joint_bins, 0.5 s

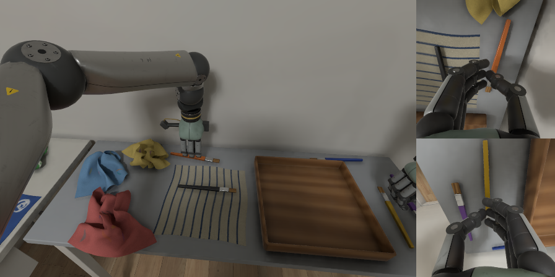R joints 125 66 -133 90 -79 14 24, 501 -507 55, 0 0 -100, 8 100 0, 0, tips 0 -7 144, 23 3 146, 0 8 147, -23 3 146. L joints 108 11 -118 69 -74 24 -34, 633 102 57, 0 1 -100, 100 -1 0, 0, tips 0 8 145, 23 -2 146, 0 -6 147, -23 -2 146. Torso joints 616. Base. Camera 139 5 551, 75 7 -65, 9 -100 0

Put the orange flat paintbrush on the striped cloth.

135 132 130 137 135 116 75 0 128 128 128 128 128 128 128 128 128 128 128 128 128 128 128 128 128 128 128 0 128 128 128 128 128 128 128 128 128 128 128 128 128 128 128 128
